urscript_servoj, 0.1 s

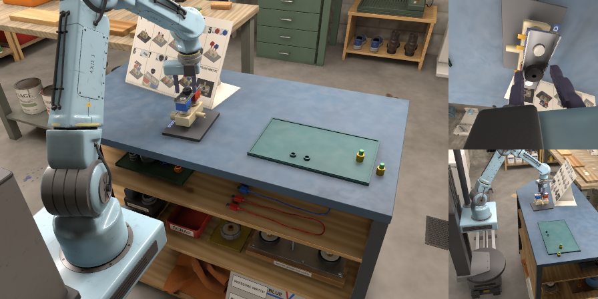R joints -21 31 -28 99 0 64 123, 569 13 134, 0 0 -100, -43 90 0, 40. Torso joints 462. Base. Camera -338 -541 675, 72 36 -59, 42 -90 -3
servoj([-0.3701, 0.5418, -0.4915, 1.7194, -0.0010, 1.1223, 2.1498])
rq_move(112)
set_torso([0.462])
set_base([0.000, 0.000, 0.0000])

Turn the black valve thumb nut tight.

servoj([-0.2821, 0.5365, -0.3546, 1.6884, -0.0855, 1.1225, 1.7371])
set_base([0.000, 0.000, -0.0001])
